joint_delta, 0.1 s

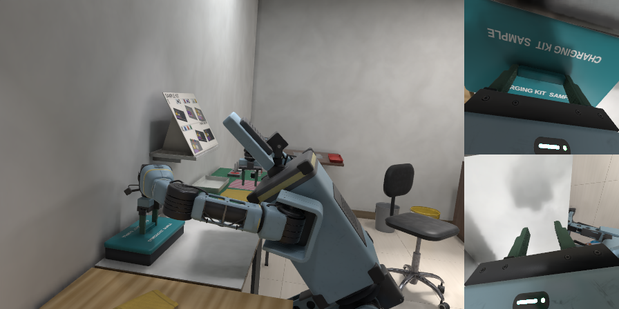R joints 141 84 -68 131 -64 114 -47, 340 -378 920, 0 1 -100, -99 -16 0, 50. L joints 139 22 -95 75 99 -93 53, 623 130 834, 2 3 -100, 1 -100 -2, 90. Torso joints 226. Base. Camera 17 1340 1352, 23 -96 -16, -97 -25 6

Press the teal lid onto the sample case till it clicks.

L492501499503494506502490
